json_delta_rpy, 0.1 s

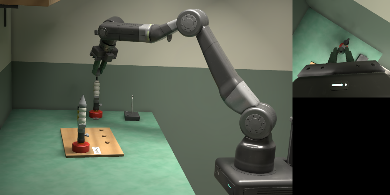R 611 -486 1091, 24 -37 -90, -83 -56 1, 24. Camera 784 1613 1444, -18 -96 -21, -98 17 5

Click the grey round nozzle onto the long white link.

{"arm": {"position": {"x": 0.2, "y": 0.5, "z": -5.5}, "rotation": {"roll": 0.1, "pitch": 0.2, "yaw": 0.0}, "grip": 0.00}}
